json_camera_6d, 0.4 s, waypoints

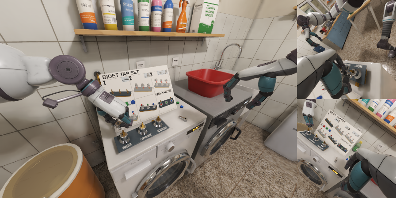R 364 7 397, 0 86 51, -61 -41 68, 47, tips 21 24 153, 30 91 155, 6 92 155. L -120 107 418, 5 71 70, -97 -15 21, 8, tips 24 -37 133, 26 -76 135, 9 -55 79. Base. Head -8 31. Camera 413, 0 -85 -52
{"right": {"position": [0.364, 0.007, 0.397], "rotation": [-0.791, 0.312, -0.526, -0.611, -0.409, 0.677], "gripper": 0.047, "thumb": [0.021, 0.024, 0.153], "index": [0.030, 0.091, 0.155], "middle": [0.006, 0.092, 0.155]}, "left": {"position": [-0.120, 0.107, 0.418], "rotation": [-0.252, 0.689, -0.679, -0.967, -0.146, 0.211], "gripper": 0.008, "thumb": [0.024, -0.037, 0.133], "index": [0.026, -0.076, 0.135], "middle": [0.009, -0.055, 0.079]}, "base": [0.000, 0.000, 0.000], "head": [-0.133, 0.547]}

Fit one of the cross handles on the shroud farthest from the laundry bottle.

{"right": {"position": [0.364, 0.007, 0.397], "rotation": [-0.791, 0.312, -0.526, -0.611, -0.410, 0.677], "gripper": 0.046, "thumb": [0.021, 0.025, 0.153], "index": [0.030, 0.091, 0.155], "middle": [0.006, 0.092, 0.155]}, "left": {"position": [-0.106, 0.108, 0.416], "rotation": [-0.267, 0.689, -0.674, -0.962, -0.147, 0.230], "gripper": 0.000, "thumb": [0.025, -0.046, 0.129], "index": [0.028, -0.067, 0.131], "middle": [0.009, -0.055, 0.079]}, "base": [0.000, 0.000, 0.000], "head": [-0.134, 0.546]}
